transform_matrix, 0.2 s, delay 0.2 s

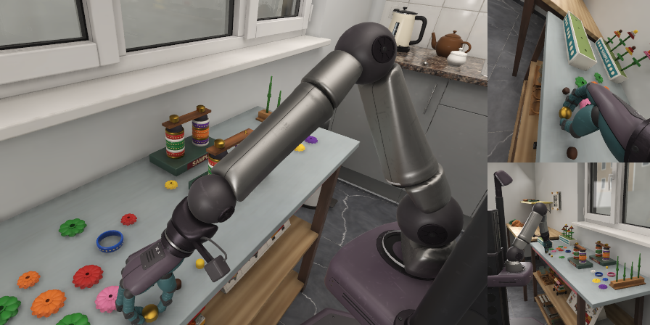R 221 522 16, 1 0 -100, 13 99 0, 21, tips 15 29 124, 24 66 125, 7 64 125, -10 40 59, -21 40 53. Base. Camera -120 596 536, 69 -49 -53, -54 -84 8
matrix: -0.991 0.134 0.005 0.221 0.134 0.991 -0.002 0.522 -0.005 -0.001 -1.000 0.016; gripper: 0.021; thumb: 0.015 0.029 0.124; index: 0.024 0.066 0.125; middle: 0.007 0.064 0.125; ring: -0.010 0.040 0.059; little: -0.021 0.040 0.053
base: 0.000 0.000 0.000

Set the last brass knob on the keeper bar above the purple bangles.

matrix: -0.991 0.134 0.007 0.221 0.134 0.991 0.000 0.522 -0.007 0.000 -1.000 0.024; gripper: 0.006; thumb: 0.016 0.036 0.122; index: 0.024 0.062 0.124; middle: 0.007 0.061 0.124; ring: -0.010 0.041 0.057; little: -0.021 0.041 0.052
